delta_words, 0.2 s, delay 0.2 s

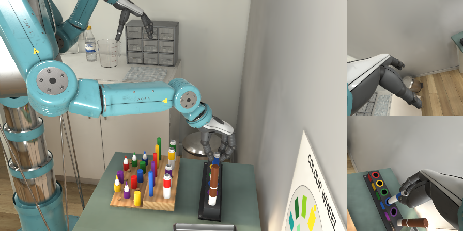R 121 500 752, 0 100 0, 96 0 30, 9, tips 15 36 123, 24 60 125, 6 60 125. L -134 290 1189, 0 100 0, -94 0 -33, 96, tips 15 12 123, 21 -106 124, 4 -106 125. Base. Camera 630, 1 45 89, 100 -2 0

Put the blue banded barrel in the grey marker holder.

R down 3 tipaway 0 close 9t502516494i498490497m500493497 B500500500
